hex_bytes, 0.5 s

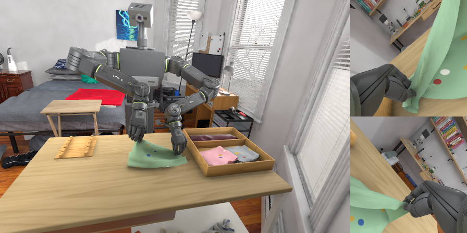R -120 362 630, -16 98 -9, 25 -5 -97, 0, tips 13 38 103, 19 46 107, 2 42 104, -11 39 102, -23 40 92. L 43 469 714, 2 100 -2, -41 3 91, 0, tips 13 -30 105, 18 -42 106, 3 -42 106, -10 -39 103, -23 -40 92. Base. Camera 499, 3 37 93, 100 -8 0

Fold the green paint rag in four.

7CD7FE847809880804FFF8008008008008008008008008008008008008008008007DF7856D8821848872FFF800800800800800800800800800800800800800800800800800800
